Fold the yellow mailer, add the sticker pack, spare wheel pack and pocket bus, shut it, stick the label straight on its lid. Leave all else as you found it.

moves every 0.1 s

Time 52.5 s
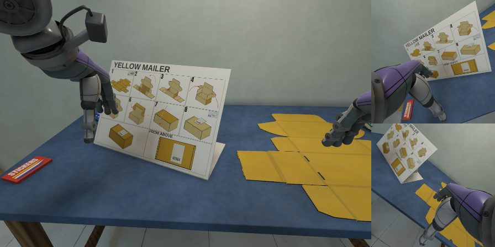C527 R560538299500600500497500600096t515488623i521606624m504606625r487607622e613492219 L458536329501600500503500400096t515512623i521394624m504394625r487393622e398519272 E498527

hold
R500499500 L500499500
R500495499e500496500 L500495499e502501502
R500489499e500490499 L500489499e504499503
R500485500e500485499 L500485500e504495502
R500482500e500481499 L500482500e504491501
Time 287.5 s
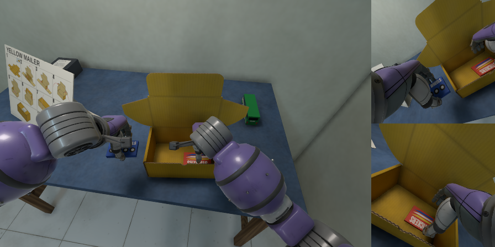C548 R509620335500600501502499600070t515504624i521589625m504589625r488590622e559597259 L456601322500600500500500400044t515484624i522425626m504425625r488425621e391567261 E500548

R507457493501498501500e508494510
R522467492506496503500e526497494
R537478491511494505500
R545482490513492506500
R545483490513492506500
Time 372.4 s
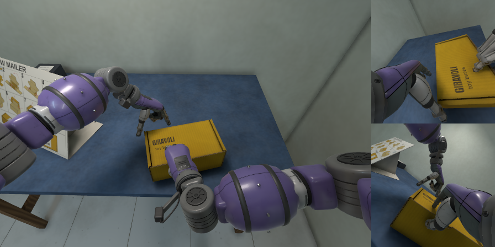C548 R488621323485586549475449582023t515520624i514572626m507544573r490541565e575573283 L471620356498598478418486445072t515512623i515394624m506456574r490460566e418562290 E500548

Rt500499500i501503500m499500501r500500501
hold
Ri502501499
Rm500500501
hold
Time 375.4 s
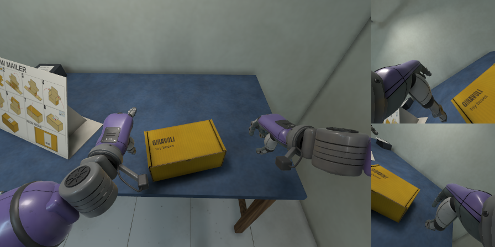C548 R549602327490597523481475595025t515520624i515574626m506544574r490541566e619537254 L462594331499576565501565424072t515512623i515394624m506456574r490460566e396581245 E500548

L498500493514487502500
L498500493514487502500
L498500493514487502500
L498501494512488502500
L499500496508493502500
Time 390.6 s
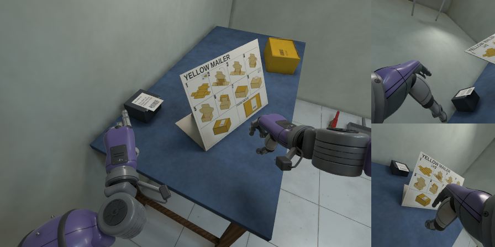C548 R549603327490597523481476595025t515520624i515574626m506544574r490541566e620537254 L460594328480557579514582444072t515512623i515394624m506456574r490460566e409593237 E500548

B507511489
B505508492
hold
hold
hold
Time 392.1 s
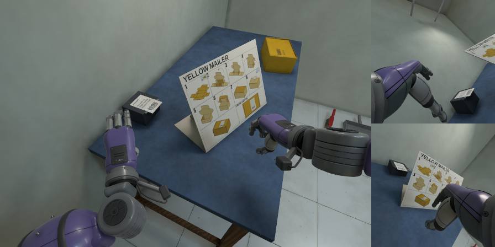C548 R549603327490597523481476595025t515520624i515574626m506544574r490541566e619537254 L460594328480557579514582444096t515512623i521396625m504400626r487400623e408593238 E500548

Lm500490500r501487498
Lt500499500i500501500m500499499r500497499
L503504509t500494502i500506501m500508500r500504499
L507511522501500500500t500489501i500510500m500512500r500511500
L509516531502499500500t500485501m500512500r500512500
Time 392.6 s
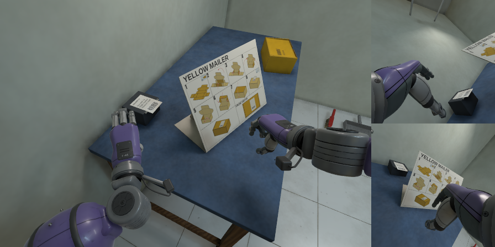C548 R549602327490597523481475595025t515520624i515574626m506544574r490541566e619537254 L462596332480557580514582445087t515506625i521405627m504403625r488402622e411594240 E500548

L510518533502499501500t500489500i500505498m500512500r500512500
L510517532502500501500t500490500i500507499m500512500r500512500e518504521
L511517532502500500500t500489500i500512500m500512500r500512500e518502522
L510516532502500500500t500489500i500512500m500512500r500512500
L510517533502500500500t500490500i500512500m500505500r500506500
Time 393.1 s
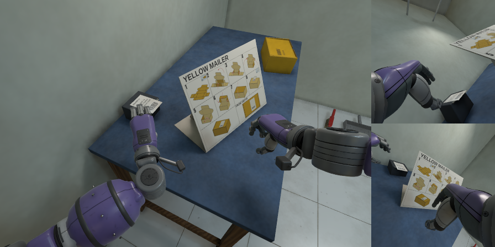C548 R549603327490597523481475595025t515520624i515574626m506544574r490541566e619537254 L467606353478553582514585449048t515486625i521421625m504424625r487423622e422596251 E500548

L510517532502500501500t500491500i500505500m500505500r500505500
L510516531502500501500t500497500i500505500r500503500
L508517529502500500500t500497500m500503500r500503500
L504518525t500493498i500506499m500502499
L500520520t500499500i501500500m499500500
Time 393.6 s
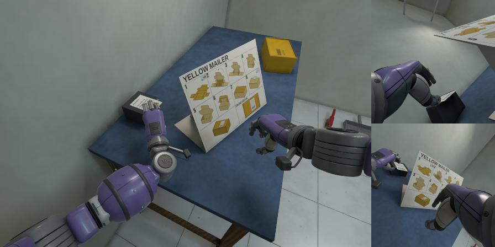C548 R549603327490597523481476595025t515520624i515574626m506544574r490541566e619537254 L471615367477550584513587452034t515478624i521429625m504428625r488427622e434596262 E500548

L497521517t500501500i500499500
L496521515m500500501
L496521515500500500500
L498515511
L499507505
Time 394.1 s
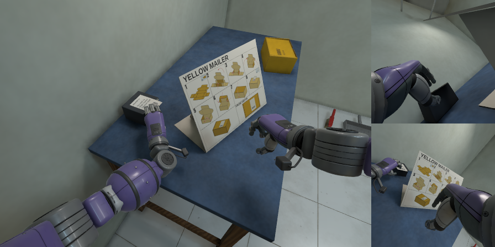C548 R549603327490597523481476595025t515520624i515574626m506544574r490541566e619537254 L470626376477550584513587452035t515479624i521428625m504428626r488428622e442593268 E500548

hold
hold
hold
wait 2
L498500507
L496500514
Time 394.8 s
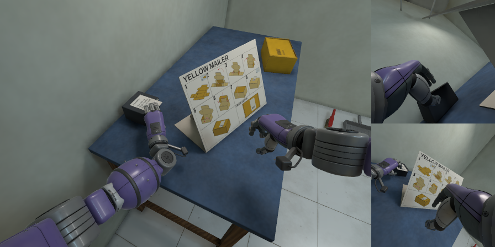C548 R549603327490597523481475595025t515520624i515574626m506544574r490541566e619537254 L469626378477550584513587452035t515479624i521428625m504428626r488428622e443593270 E500548

L495500518
L496500518
L496499517
L496499516
L497500510
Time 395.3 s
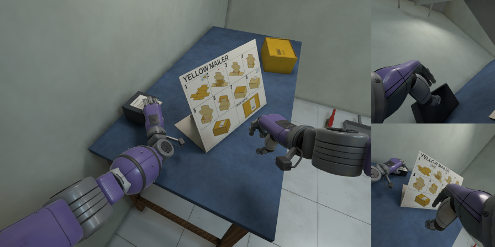C548 R549603327490597523481476595025t515520624i515574626m506544574r490541566e619537254 L466626387477550584513587452035t515479624i521428625m504428626r488428622e449588277 E500548

L499500503
hold
hold
hold
L500499500t500497500i500502500m500504499r500503500
L500497500t500495500i500504500m500506499r500505500
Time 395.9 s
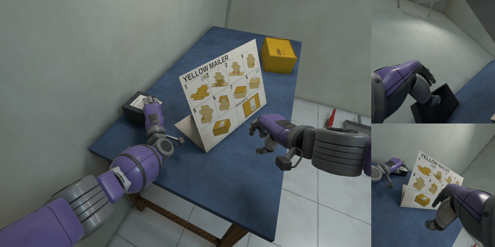C548 R549603327490597523481476595025t515520624i515574626m506544574r490541566e619537254 L466625387477550583513587452032t515477624i521429625m504430625r488429622e449587278 E500548

Lr500505500
Lt500496500i500504500m500504500r500505500
Lt500496500i500504500m500504500r500505500
Lt500496500i500504500m500504500r500505500
Lt500496500i501504500m500504500r500505500
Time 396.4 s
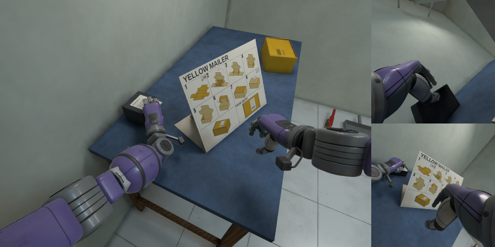C548 R549603327490597523481476595025t515520624i515574626m506544574r490541566e619537254 L466625387477550583513587452019t515470624i521436625m504438625r488438622e449587277 E500548

Lt500496500i501504500m500504500r500505500
Lt500496500i500504500m500504500r500505500
Lt500496500i500504500m500504500r500505500
Lt500496500i500504500m500504500r500505500
Lt500496500i500505500m500504500r500506500
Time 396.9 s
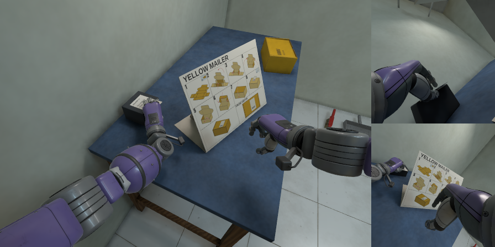C548 R549603327490597523481476595025t515520624i515574626m506544574r490541566e619537254 L466625387477550583513587452006t515464624i521442625m504444625r487446622e449587277 E500548

Lt500496500i500505500m500504500
Lt500496500i500505500m500504500
Lt500495500i500505500m500504500
Lt500496499i500502499m500500499r500503500
Lt501488495i499506497m500502498r500503499
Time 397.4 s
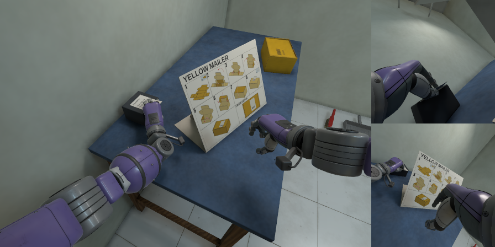C548 R549603327490597523481475595025t515520624i515574626m506544574r490541566e619537254 L466625387477550584513587452000t515461625i521446626m504447625r487449622e449587277 E500548

Lt502480491i499510495m500505497r501505498
Li499512494
Li499514494m501506497
hold
hold
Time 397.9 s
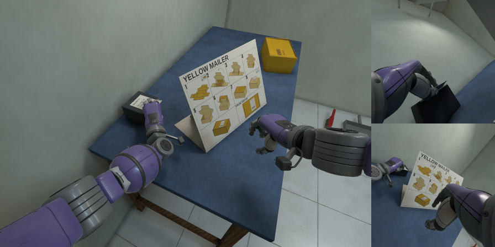C548 R549603327490597523481476595025t515520624i515574626m506544574r490541566e619537254 L466625387477550584513587452000t516458623i522446625m504447625r488451622e449587278 E500548

L506498497
L512495494
L517492492
L513491493
L511487494
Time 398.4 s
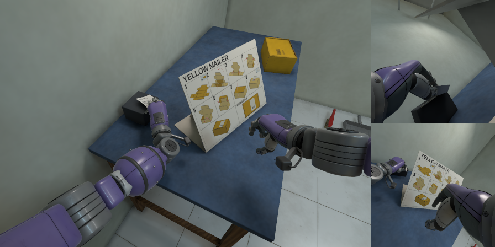C548 R549603327490597523481476595025t515520624i515574626m506544574r490541566e619537254 L472621384477550583513587452000t516457623i522447625m504448624r488453621e448589275 E500548

L508484494
L505480494e488503496
L505477493
L503475491
L499474491
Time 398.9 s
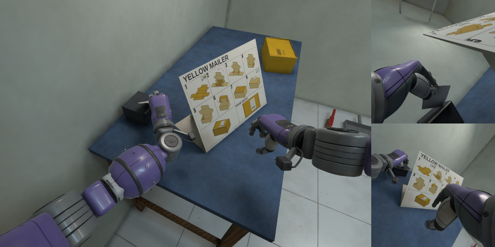C548 R549602327490597523481475595025t515520624i515574626m506544574r490541566e619537254 L475609380477550583513587452000t516457623i522447625m504448624r488453620e442591272 E500548

L497472490
L497472489
L497472488t500485494m500506497
L497474489
L498484494e492498499
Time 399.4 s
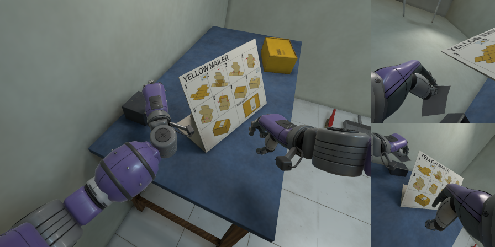C548 R549602327490597523481475595025t515520624i515574626m506544574r490541566e619537254 L473594374477550584513587452000t516457623i522447625m504448624r488453620e435593268 E500548

hold
hold
L501501500
Lt500491497i498508497m501504498
hold
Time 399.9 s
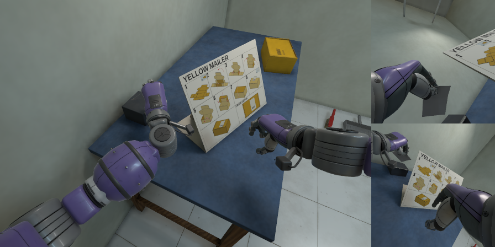C548 R549603327490597523481476595025t515520624i515574626m506544574r490541566e619537254 L473594374477550584513587452000t516458623i521447625m504448624r488453620e434592268 E500548

L500499497
L501494482
L503489466
L503487459t500490496
L503488460500501500500t500487495i500510496m500505498e488507480
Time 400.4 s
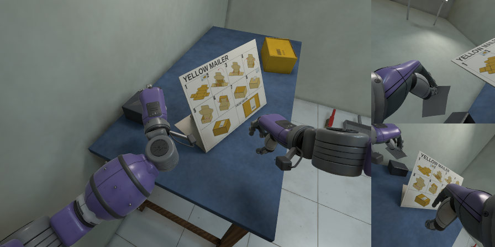C548 R549603327490597523481475595025t515520624i515574626m506544574r490541566e619537254 L474589359478550584513587452000t515458623i520447625m505448624r488453620e431595261 E500548

L504492467501505497500t501485494i500511495m500506497e483503483
L504496476502509494500i500512495
L503498481503511493500t501484494m500507497
L504499482503513493500t500487495i499510496m500506498
L504500482503513493500t500490496i498508496m500505498
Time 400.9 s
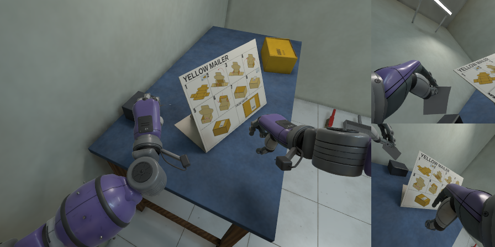C548 R549602327490597523481475595025t515520624i515574626m506544574r490541566e619537254 L477587348497548588514587453000t516458624i522448625m504448625r488453620e420595252 E500548

L504500482503513492500i498508497m500504498
L504499482503513492500t500490496
L504499482504513492500
L504500483504513492500e479490490
L504499484503513493500
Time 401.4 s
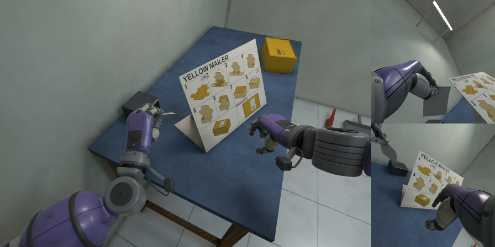C548 R549602327490597523481475595025t515520624i515574626m506544574r490541566e619537254 L481586337528540587515588455000t515458624i520448625m504449625r488454620e408591245 E500548

L504499483503513493500
L504499483504513492500
L505499483504514492500
L505500483503514492500t500489496i500509496m501504498
L504500484503513492500t500487495i500510496
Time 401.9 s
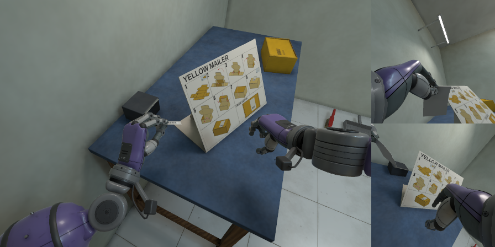C548 R549602327490597523481475595025t515520624i515574626m506544574r490541566e619537254 L484585327554529579517588455000t515458624i521448625m504449625r488454620e400586240 E500548

L504500485503512493500t500489496i499508496
L503500490502508495500t500490496i499507497
hold
hold
hold
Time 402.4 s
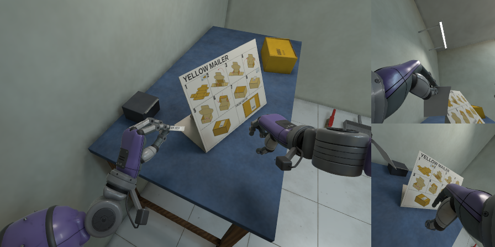C548 R549602327490597523481476595025t515520624i515574626m506544574r490541566e619537254 L486585323563524574518588456000t516458623i521448625m504449625r488454620e397584240 E500548

B499499501
B497496503
B495492507
B493488511
B490484515
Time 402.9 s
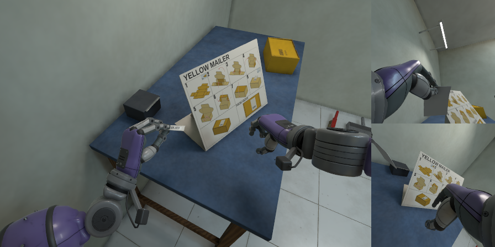C548 R549602327490597523481476595025t515520624i515574626m506544574r490541566e618537254 L486585323563524574518588456000t516458623i521448625m504449625r488453620e397584241 E500548

B488480518
B486477521
B484474523
B482471526
B480468529
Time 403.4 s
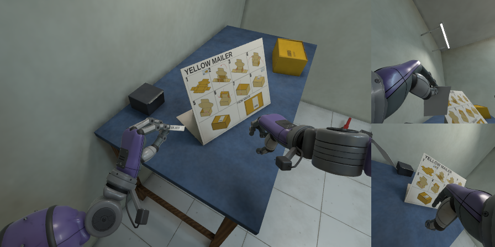C548 R549602327490597523481476595025t515520624i515574626m506544574r490541566e618537254 L486585323563524574518588456000t516458623i521448625m504449625r488453620e396584242 E500548

B480466530
B479464532
B478463533
B477462534
B477462534
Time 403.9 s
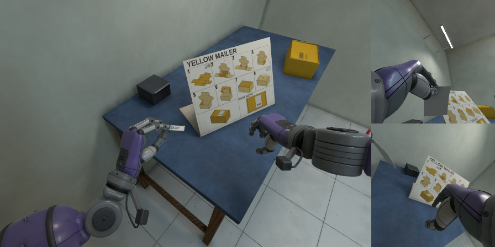C548 R549602327490597523481475595025t515520624i515574626m506544574r490541566e617537254 L485585323563524574518588456000t516458623i521448625m504449625r488454620e395584242 E500548

B477462534
B477461535
B478462534
B479465532
B479466530
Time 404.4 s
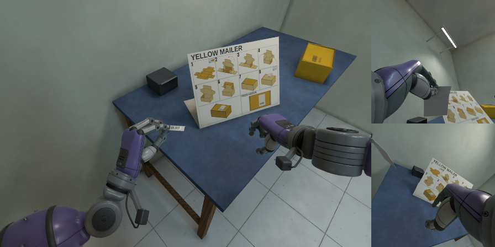C548 R549602327490597523481476595025t515520624i515574626m506544574r490541566e619537254 L485585323563524574518588456000t516458623i521448625m504449625r488453620e397584240 E500548

B481469528
B483471526
B485475523
B486478520
B488480518
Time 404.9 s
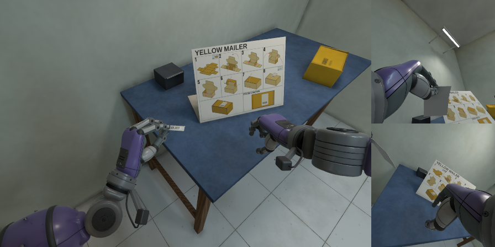C548 R549602327490597523481476595025t515520624i515574626m506544574r490541566e618537254 L485585323563524574518588456000t516458623i521448625m504449625r488453620e396584241 E500548

B490484514
B492489511
B495493507
hold
B500498501
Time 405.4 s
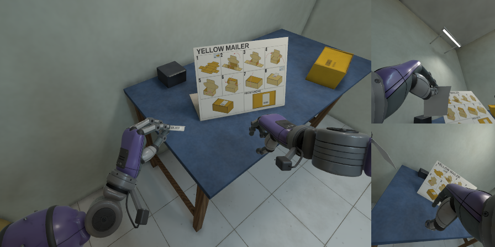C548 R549602327490597523481475595025t515520624i515574626m506544574r490541566e619537254 L485585323563524574518588456000t516458623i521448625m504449625r488454620e397584240 E500548

B500496503
B499493506
Lt499491497i499508497 B498490508
B498487510
B498484512
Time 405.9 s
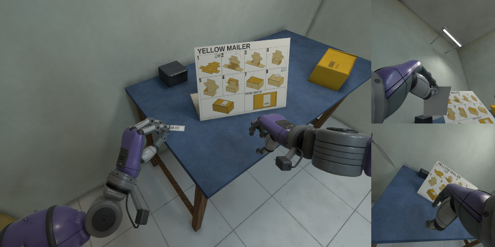C548 R549602327490597523481476595025t515520624i515574626m506544574r490541566e619537254 L486585323563524574518588456000t515458624i521448625m504449625r488453620e397584240 E500548

B498481515
B498478517
B497476518
B497473520
B497472522
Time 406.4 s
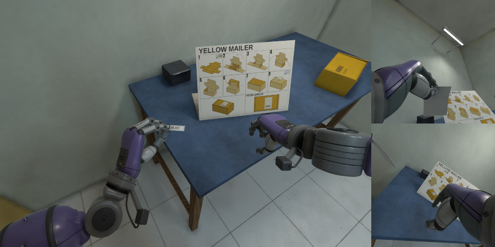C548 R549602327490597523481475595025t515520624i515574626m506544574r490541566e618537253 L485585323563524574518588456000t515458624i521448625m504449625r488454620e396584241 E500548

B497470524
B496467526
B496465527
B496464528
B496463529
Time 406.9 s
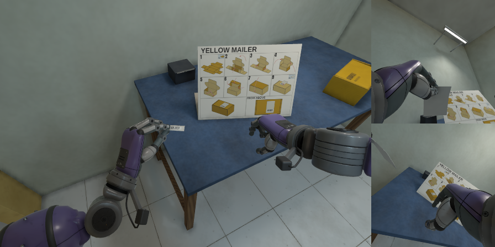C548 R549602327490597523481476595025t515520624i515574626m506544574r490541566e617537253 L485585323563524574518588456000t515458624i521448625m504449625r488453620e395584241 E500548

B496462530
B496462529
B496461530
B496461530
B496461531
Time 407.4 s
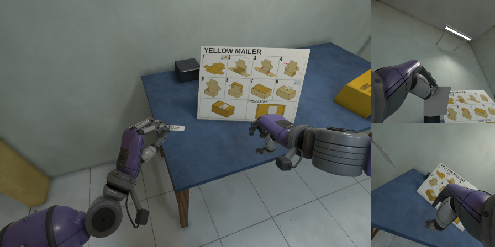C548 R549602327490597523481476595025t515520624i515574626m506544574r490541566e617537253 L485585323563524574518588456000t515458624i521448625m504449625r488454620e395584241 E500548

B496462530
B496461530
B496462530
B496463529
B496464528
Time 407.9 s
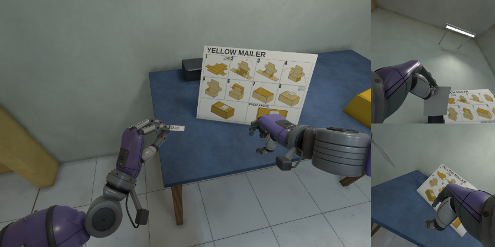C548 R549602327490597523481476595025t515520624i515574626m506544574r490541566e617537253 L486585323563524574518588456000t515458624i521448625m504449625r488454620e395584241 E500548

B496467526
B497469524
B497470523
B497472522
B497474520
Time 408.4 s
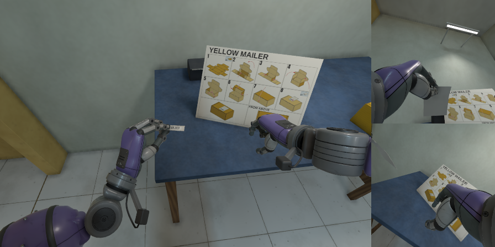C548 R549603327490597523481476595025t515520624i515574626m506544574r490541566e618537253 L485585323563524574518588456000t515458624i521448625m504449625r488454620e396584241 E500548

B497477518
B497480516
B498482514
B498485511
B499488509
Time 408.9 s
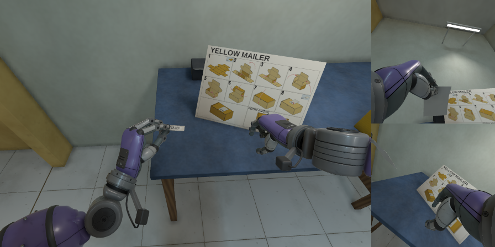C548 R549603327490597523481476595025t515520624i515574626m506544574r490541566e618537254 L485585323563524574518588456000t515458624i521448625m504449625r488454620e396584240 E500548

B499492507
B499495504
hold
B500499501
B500498501
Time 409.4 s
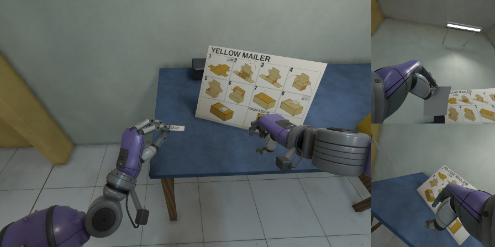C548 R549602327490597523481475595025t515520624i515574626m506544574r490541566e619537254 L486585323563524574518588456000t515458624i521448625m504449625r488454620e397584240 E500548

B500496501
B500495501
B499493501
B499492501
B499491501
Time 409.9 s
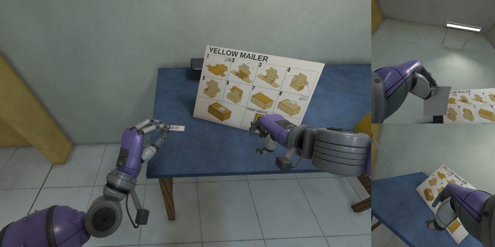C548 R549602327490597523481476595025t515520624i515574626m506544574r490541566e619537254 L486585323563524574518588456000t515458624i521448625m504449625r488454620e397584240 E500548

B499489502
B499488502
B499486502
B499485502
B498484503
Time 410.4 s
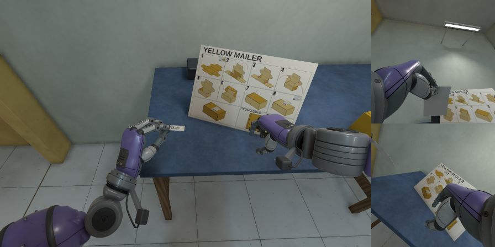C548 R549602327490597523481476595025t515520624i515574626m506544574r490541566e618537254 L485585323563524574518588456000t515458624i521448625m504449625r488454620e396584240 E500548

B498482503
B498481503
B499480504
B498478504
B498477504
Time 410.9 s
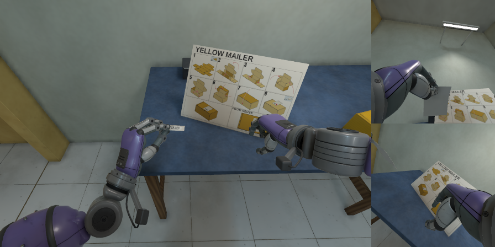C548 R549603327490597523481476595025t515520624i515574626m506544574r490541566e618537254 L486585323563524574518588456000t515458624i521448625m504449625r488454620e396584240 E500548

Lt500491497m500505497 B498476504
B498475504
B498474504
B497473504
B497471505
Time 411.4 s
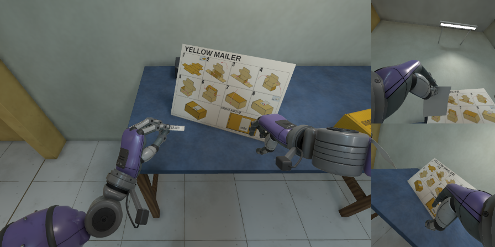C548 R549602327490597523481476595025t515520624i515574626m506544574r490541566e618537254 L486585323563524574518588456000t515458624i521448625m504449624r488454620e396584240 E500548

B497470505
B498469505
B498468505
B497467506
B497466506
